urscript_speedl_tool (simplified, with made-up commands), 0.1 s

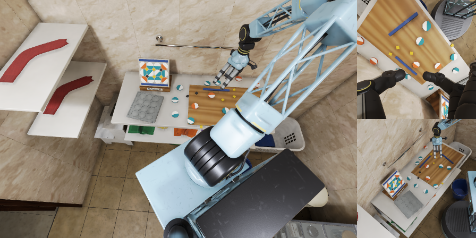R 328 762 713, -3 100 -3, -78 -5 -62, 39, tips 0 -38 161, 30 125 157, 0 24 160, -30 125 157. Camera 1051, 0 88 48, 100 0 0

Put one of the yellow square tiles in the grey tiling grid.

speedl(in_tool([-0.006, 0.010, 0.004, 0.00, 0.00, 0.00]), a=5)
rq_move(208)
set_thumb([0.000, 0.021, -0.004])
set_index([0.000, 0.000, 0.000])
set_middle([0.000, 0.000, 0.000])
set_ring([0.000, 0.000, 0.000])
